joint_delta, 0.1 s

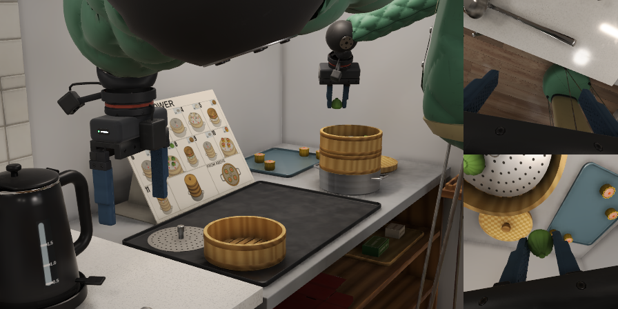R joints 48 93 -72 118 58 -70 -79, 543 -678 226, 15 -32 -94, 91 41 0, 32. L joints 40 83 -57 136 74 -82 52, 481 406 265, 0 0 -100, 0 -100 0, 110. Torso joints 945. Base. Camera 2 1055 529, 44 -86 -25, -89 -45 -1

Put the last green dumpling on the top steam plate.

R478522485555471527503499 L500499500499500499500500
